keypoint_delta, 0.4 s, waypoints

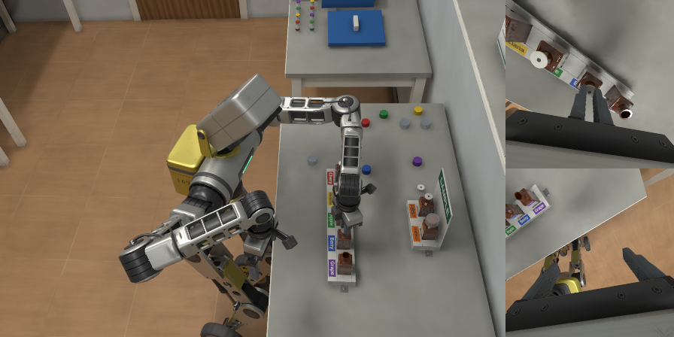R -60 1143 675, 0 100 0, -38 0 -93, 110. L 184 1346 882, 1 100 0, 32 -1 -95, 13. Base. Camera 1469, -6 76 64, 100 8 0

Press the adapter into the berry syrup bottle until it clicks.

R501501499500499500500499500 L504503503498500500498499500 B500500500
